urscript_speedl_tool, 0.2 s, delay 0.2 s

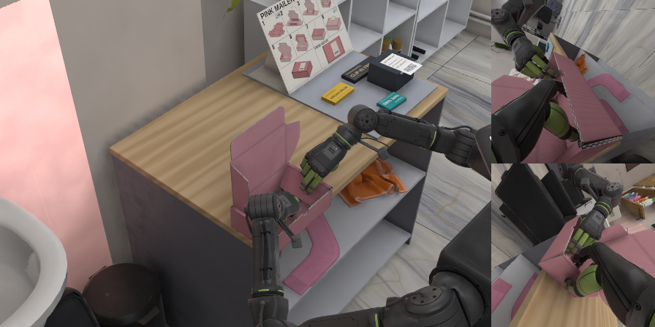R 161 1128 1195, -38 92 8, -61 -19 -77, 24, tips 15 29 124, 24 69 125, 6 66 125, -9 40 64, -21 39 58. L 67 1159 1091, -24 91 32, -73 5 -69, 79, tips 7 -1 124, 20 -96 125, 6 -96 125, -9 -41 65, -21 -39 59. Base. Camera 1175, -1 66 75, 100 1 0

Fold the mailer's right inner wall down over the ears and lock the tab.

speedl(in_tool([0.003, -0.003, 0.012, 0.03, -0.27, -0.05]), a=5) # right
rq_move(244) # right
set_thumb([0.004, 0.012, 0.000]) # right
set_index([0.000, 0.000, 0.000]) # right
set_middle([0.000, -0.007, 0.002]) # right
set_ring([0.000, 0.000, 0.000]) # right
set_little([0.000, 0.000, 0.000]) # right
speedl(in_tool([0.000, 0.000, 0.000, 0.00, 0.00, 0.00]), a=5) # left
rq_move(39) # left
set_thumb([0.000, 0.000, 0.000]) # left
set_index([0.000, 0.000, 0.000]) # left
set_middle([0.000, 0.000, 0.000]) # left
set_ring([0.000, 0.000, 0.000]) # left
set_little([0.000, 0.000, 0.000]) # left
set_base([0.000, 0.000, 0.00])
